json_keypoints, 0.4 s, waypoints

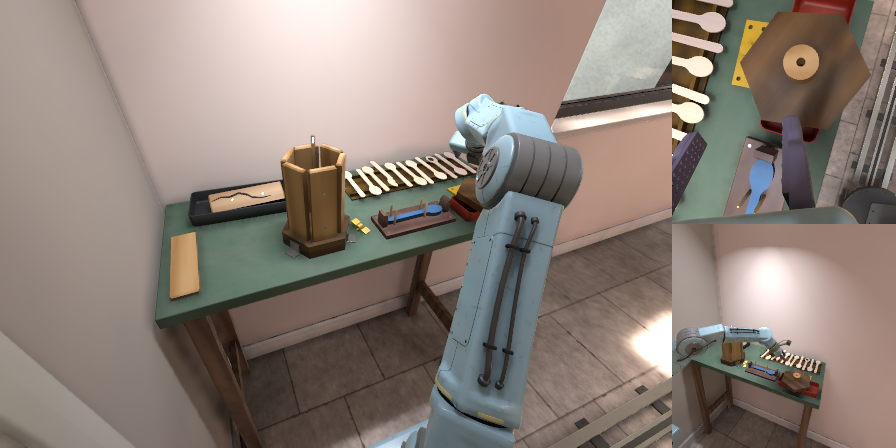R 596 -486 1214, 29 -58 -76, -90 -44 0, 66. Base. Head -21 38. Camera 21 154 1593, 74 -28 -61, -35 -94 0
{"arm": {"points": [561.6, -416.5, 1305.6, 634.8, -467.5, 1214.5, 557.2, -505.5, 1214.3]}, "base": [0.0, 0.0, 0.000], "head": [-0.359, 0.661]}

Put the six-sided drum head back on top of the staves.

{"arm": {"points": [538.7, -510.8, 1240.0, 621.2, -558.8, 1155.4, 548.4, -605.2, 1154.8]}, "base": [0.0, -0.1, 0.000], "head": [-0.357, 0.661]}
